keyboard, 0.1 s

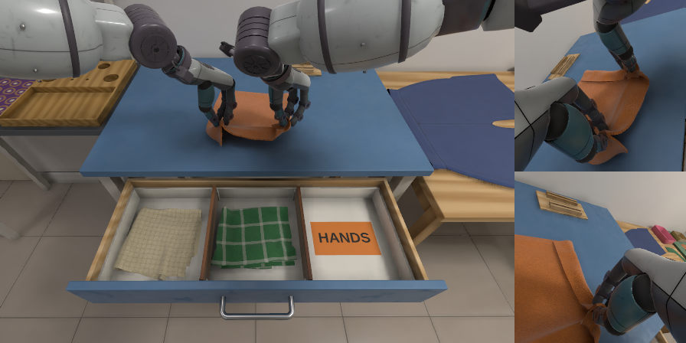R 75 415 528, 0 100 -4, 74 3 67, 0, tips 20 48 152, 30 69 153, 5 68 153. L -99 416 525, 0 100 -7, -70 -5 -71, 0, tips 21 -50 151, 31 -71 154, 6 -65 152. Base. Head 0 50. Camera 599, 0 77 64, 100 0 0

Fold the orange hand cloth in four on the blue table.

R> d1 f9 s1 i1 x1 L> f8 s1 i1
